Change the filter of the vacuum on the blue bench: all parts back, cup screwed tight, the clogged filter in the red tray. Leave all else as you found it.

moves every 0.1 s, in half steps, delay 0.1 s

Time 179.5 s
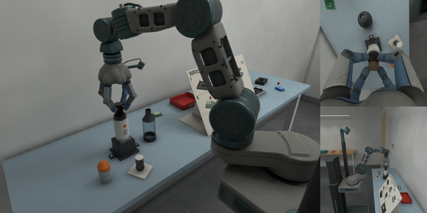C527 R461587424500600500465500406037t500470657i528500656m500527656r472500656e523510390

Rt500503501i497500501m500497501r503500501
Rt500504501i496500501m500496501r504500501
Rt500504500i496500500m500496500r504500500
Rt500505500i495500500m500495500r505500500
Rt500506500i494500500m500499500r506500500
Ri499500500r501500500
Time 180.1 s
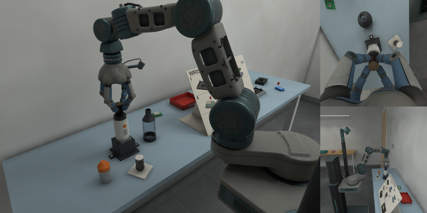C527 R461587424500600500465500406028t500476658i523500658m500523658r477500658e523510390

Rt500503498i494500497m500493497r506500497
Rt500510494i482500491m500480491r518500491
Rt500517490i472500484m500470483r528500484
R500500500500502500500t500519490i470500482m500469482r530500482
R502498501500512500500t500518490
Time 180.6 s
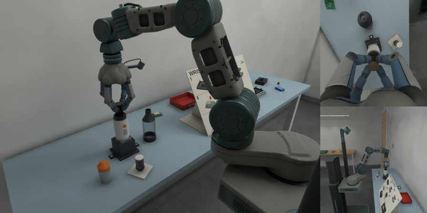C527 R461587424500600500465500406022t500479657i521500657m500521658r479500657e523511390

R502498501500524500500
R500496500500540500500
R500496500500552500500m500470482
R500496500500564500500
R500496500500570500500
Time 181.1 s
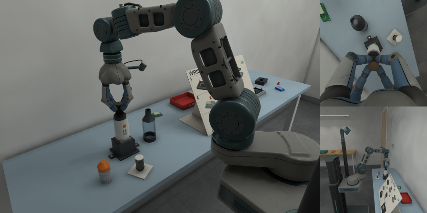C527 R461587424500600500440500420022t500480656i521500657m500521658r479500657e523511389

R500494500500574500500
R502494501501576498500
R502494501500574500500
R500494500500572500500
R502494501500564500500e494506488
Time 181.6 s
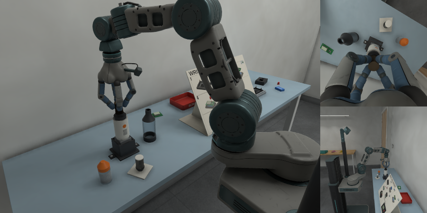C527 R461586425500600500402500482022t500480656i521500657m500521658r479500657e522511388

R501494498500550500500
R501496498500528500500
hold
hold
hold
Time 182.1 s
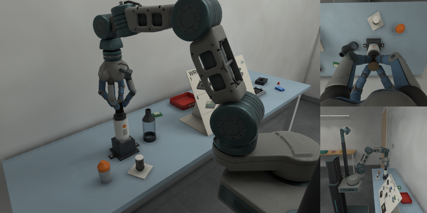C527 R461585425500600500401500512022t500480656i521500657m500521658r479500657e522512386

R500484500500502500500
R500472503
R504476515500504500500
R509492531500510500500
R517504559500520500500
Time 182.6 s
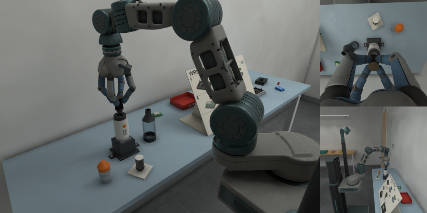C527 R461581425500600500401500514022t500480656i521500657m500521658r479500657e522512387

R525508582500528500500
R530510595500532500500
R535514599500534500500t500517491i471501482r529501482
R539516600500534500500
R543516598500532500500
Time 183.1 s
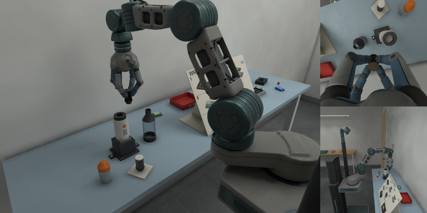C527 R469583449500600500409500541022t500480656i521500657m500521657r479500657e522515403

R547520596500530500500i471501482m500470481r529501482
R549522592502530501500i471501482r529501482
R551524591502530501500i471501482r529501482
R553526587502530501500i471501482r529501482
R557528585500528500500i471501482r529501482
